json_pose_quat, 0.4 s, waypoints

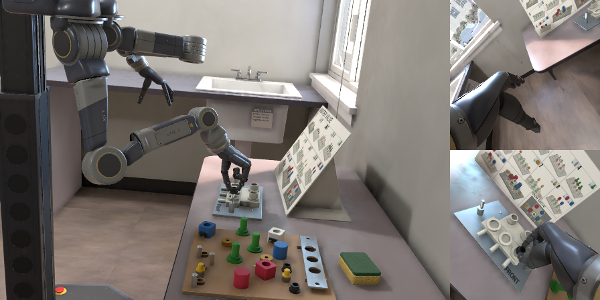R 504 -107 68, 0 0 -100, 99 15 0, 5, tips 15 33 124, 15 61 125, 7 44 65, -10 41 58, -22 41 52. L 245 439 205, 0 0 -100, -100 0 0, 96, tips 15 12 123, 21 -106 124, 4 -106 125, -13 -107 122, -28 -104 102. Base. Camera 305 -1387 556, 12 95 -28, 99 -10 8
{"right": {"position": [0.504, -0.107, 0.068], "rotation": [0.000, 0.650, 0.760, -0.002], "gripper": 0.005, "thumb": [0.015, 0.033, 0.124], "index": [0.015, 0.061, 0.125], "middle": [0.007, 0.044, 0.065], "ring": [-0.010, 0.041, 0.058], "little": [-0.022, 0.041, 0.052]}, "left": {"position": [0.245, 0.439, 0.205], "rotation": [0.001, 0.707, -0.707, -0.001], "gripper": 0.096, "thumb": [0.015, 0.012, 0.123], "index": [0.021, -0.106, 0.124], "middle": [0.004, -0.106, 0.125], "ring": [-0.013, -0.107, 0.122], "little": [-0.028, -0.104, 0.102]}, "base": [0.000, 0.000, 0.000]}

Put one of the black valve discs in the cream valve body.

{"right": {"position": [0.503, -0.107, 0.065], "rotation": [0.000, 0.650, 0.760, 0.000], "gripper": 0.000, "thumb": [0.016, 0.040, 0.122], "index": [0.016, 0.054, 0.123], "little": [-0.021, 0.041, 0.052]}}
